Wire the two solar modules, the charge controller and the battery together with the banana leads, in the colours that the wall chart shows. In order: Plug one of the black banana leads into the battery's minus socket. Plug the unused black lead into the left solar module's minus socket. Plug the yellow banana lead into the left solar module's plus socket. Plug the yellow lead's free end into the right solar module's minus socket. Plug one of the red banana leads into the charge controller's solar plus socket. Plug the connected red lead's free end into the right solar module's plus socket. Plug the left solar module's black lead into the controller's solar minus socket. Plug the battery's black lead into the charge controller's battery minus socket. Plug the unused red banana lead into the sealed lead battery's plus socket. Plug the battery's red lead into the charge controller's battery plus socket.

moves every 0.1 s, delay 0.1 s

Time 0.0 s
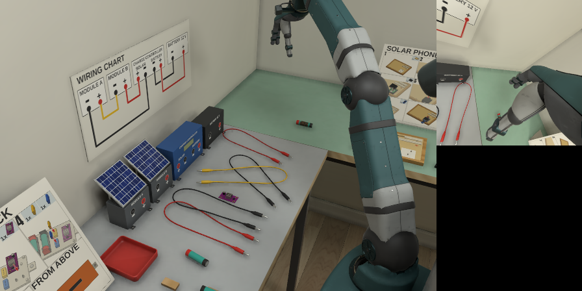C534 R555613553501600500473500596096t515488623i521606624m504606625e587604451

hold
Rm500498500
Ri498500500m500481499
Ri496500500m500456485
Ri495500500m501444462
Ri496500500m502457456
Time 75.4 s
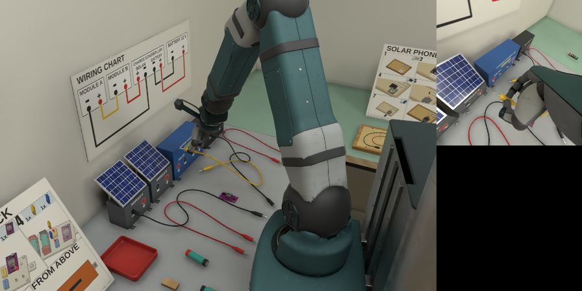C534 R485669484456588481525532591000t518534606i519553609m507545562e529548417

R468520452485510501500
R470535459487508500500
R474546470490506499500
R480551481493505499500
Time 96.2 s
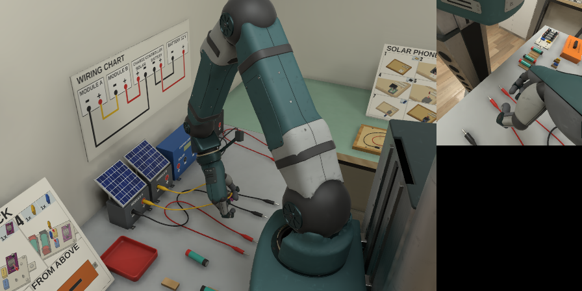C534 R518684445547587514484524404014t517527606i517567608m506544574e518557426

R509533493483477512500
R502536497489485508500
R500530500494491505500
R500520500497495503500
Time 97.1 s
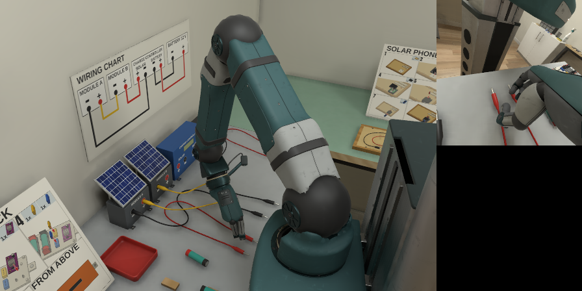C534 R520702442526596505516500401014t517527606i517567608m506544574e515570438

hold
R491495499500497500500
R481490498500493500500
R470485496500490499500
R463480496500487499500
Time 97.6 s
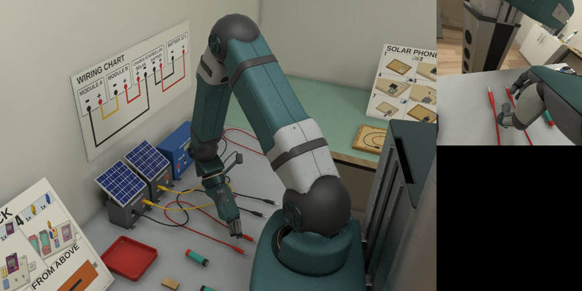C534 R516700442526596506521500402014t517527606i517567608m506544574e512569436

R455476496500485500500
R451474495500485500500
R454475495499487499500
R460479497499489500500
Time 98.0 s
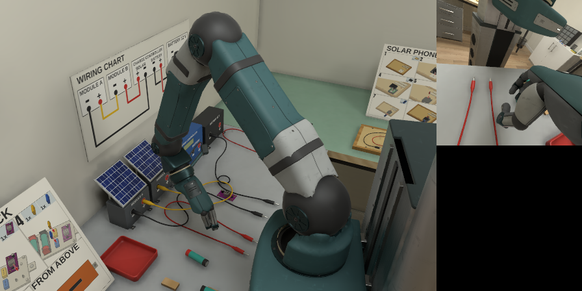C534 R498690440525596512541500409014t517527606i517567608m506544574e503565424

R469484499500492500500
R478488499500495500500
R488493500500497500500
hold
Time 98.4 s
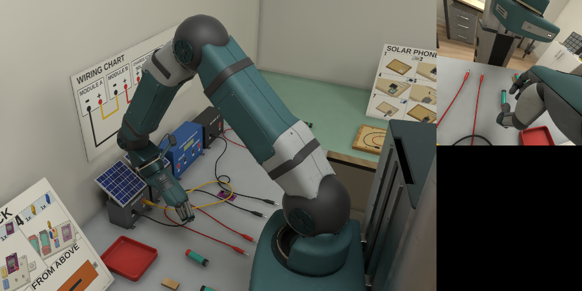C534 R483682438524596514552500415014t517527606i517567608m506544574e498565418

hold
hold
hold
hold
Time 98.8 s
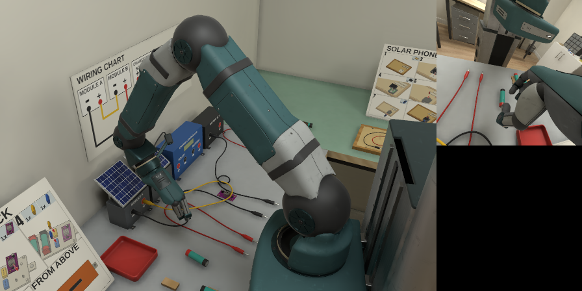C534 R482682438524596514553500415014t517527606i517567608m506544574e497565418

B500500498
B500500494
B500500488
R500500500 B500500481
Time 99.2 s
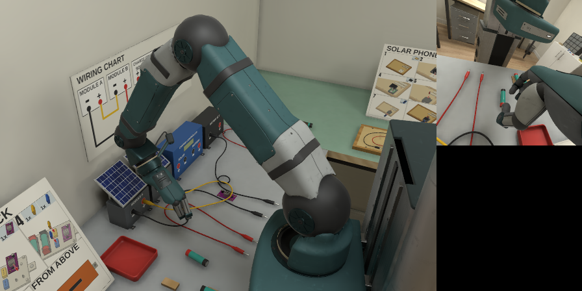C534 R483682439524596514552500414014t517527606i517567608m506544574e498565418

B500500474
B500500468
B500500462
R501500501 B500500457
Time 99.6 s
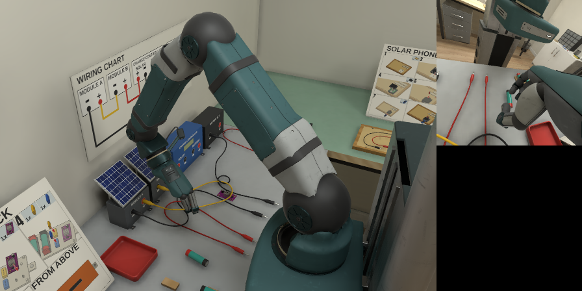C534 R488682445525596512545500411014t517527606i517567608m506544574e501565423

B500500451
R501500500500500500500 B500500446
B500500441
B500500436
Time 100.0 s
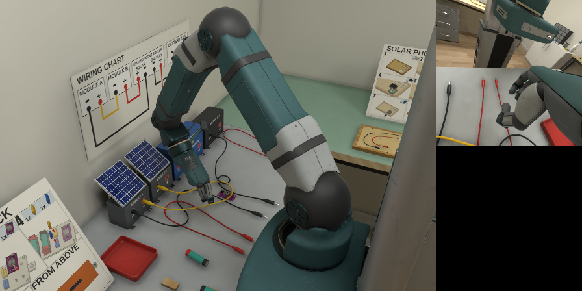C534 R500682456527596508531500405014t517527606i517567608m506544574e508565431

B500500432
B500500428
B500500424
B500500422
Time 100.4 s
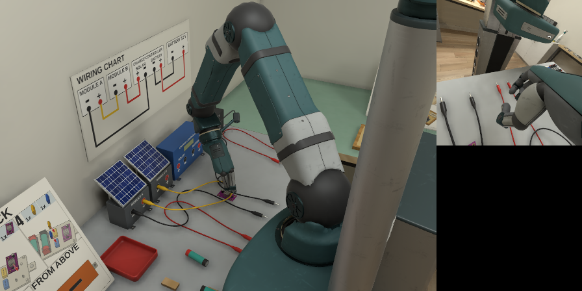C534 R518682467528596503510500401014t517527606i517567608m506544574e520565441

B500500419
B500500417
B500500415
B500500414
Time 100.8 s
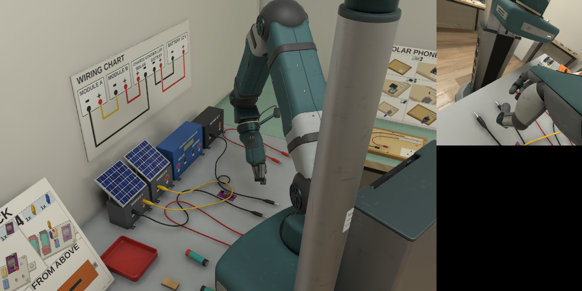C534 R541682475527596496486500401014t517527606i517567608m506544574e537565449

R501500500 B500500414
B500500414
R500500500 B500500414
B500500414
